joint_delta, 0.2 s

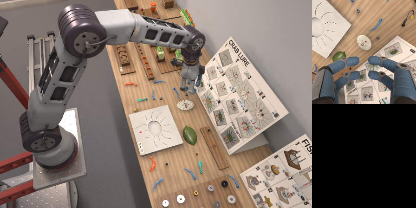R joints -7 29 89 -9 57 -34, 923 46 145, 11 -11 -99, 71 71 0, 18, tips 18 -17 131, 18 17 130, -18 17 130, -18 -17 130. Torso joints 324. Camera 577 -514 929, 18 55 -82, 95 -30 1

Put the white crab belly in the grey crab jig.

R500495510500495501501t500500500i500500500m500500500r500500500 T476
